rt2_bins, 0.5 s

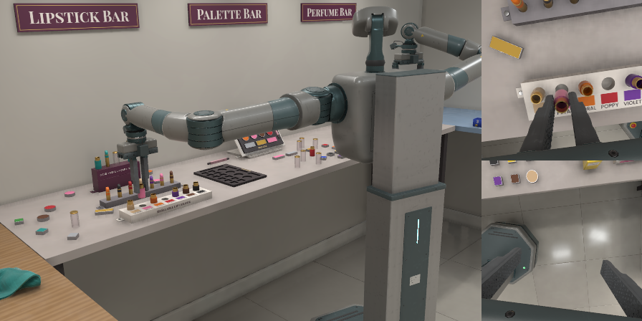R 381 -475 308, 0 0 -100, 0 -100 0, 128. L 314 781 91, 0 0 -100, 26 -97 0, 23. Base. Camera -1314 1193 622, 87 -42 -26, -45 -89 -3

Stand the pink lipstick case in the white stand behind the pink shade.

0 128 128 128 128 128 128 0 128 128 110 128 128 128 255 128 128 128
